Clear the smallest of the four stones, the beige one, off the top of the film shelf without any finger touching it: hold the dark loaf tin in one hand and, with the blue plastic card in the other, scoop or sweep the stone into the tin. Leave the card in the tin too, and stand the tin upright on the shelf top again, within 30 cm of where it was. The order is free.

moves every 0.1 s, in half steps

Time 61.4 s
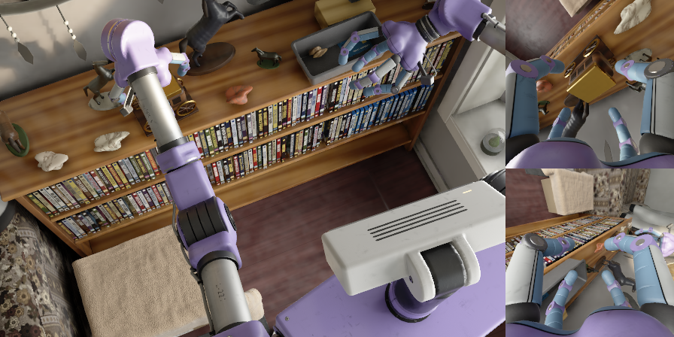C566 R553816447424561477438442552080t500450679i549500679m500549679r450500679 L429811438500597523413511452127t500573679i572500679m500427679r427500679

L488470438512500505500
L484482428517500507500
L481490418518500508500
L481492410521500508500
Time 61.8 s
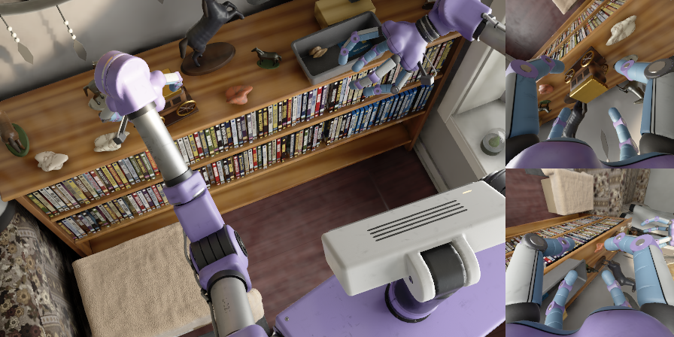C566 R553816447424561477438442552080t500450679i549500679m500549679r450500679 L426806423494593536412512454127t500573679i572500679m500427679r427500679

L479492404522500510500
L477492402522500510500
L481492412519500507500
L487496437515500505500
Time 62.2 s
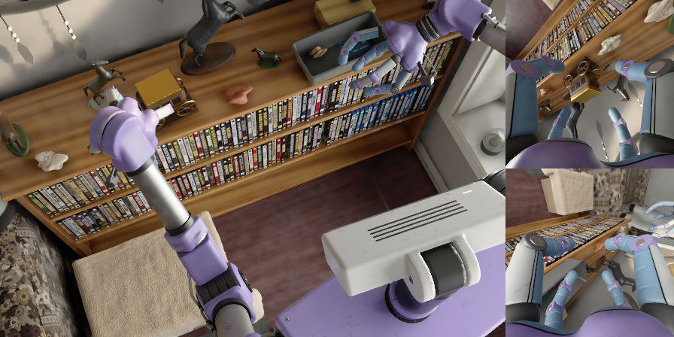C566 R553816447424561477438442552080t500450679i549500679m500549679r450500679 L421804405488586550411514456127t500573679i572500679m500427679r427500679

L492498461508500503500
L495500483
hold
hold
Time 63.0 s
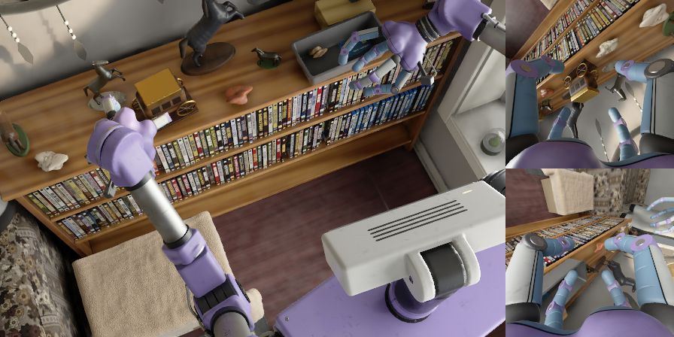C566 R553816447424561477438442552080t500450679i549500679m500549679r450500679 L420804401488585552411514456127t500573679i572500679m500427679r427500679

hold
hold
hold
hold
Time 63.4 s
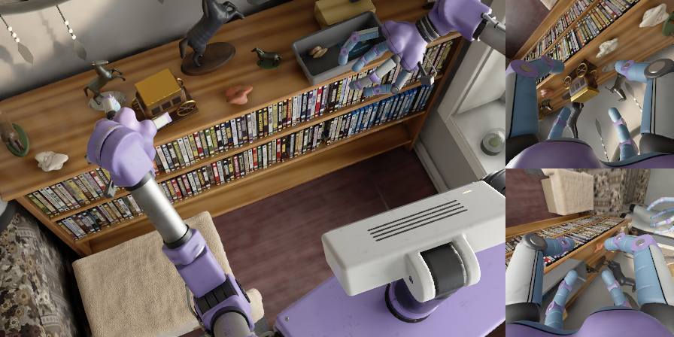C566 R553816447424561477438442552080t500450679i549500679m500549679r450500679 L420804401488585552411514456127t500573679i572500679m500427679r427500679

done
